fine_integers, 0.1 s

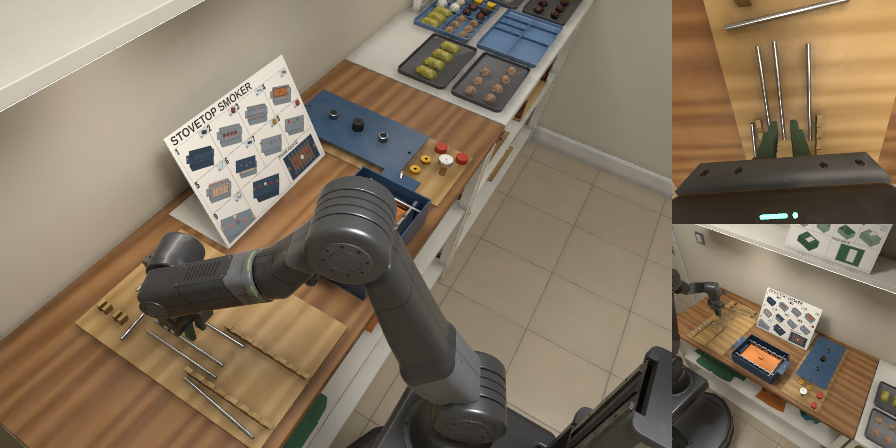R 564 131 86, 0 -1 -100, 0 -100 1, 17. Base. Camera 95 477 1036, 31 -58 -75, -84 -54 7
56374,13092,8589,31332,31,-32,1691,0,0,0

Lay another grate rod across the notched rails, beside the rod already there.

56542,13643,6604,31393,41,4,1691,13,8,-2
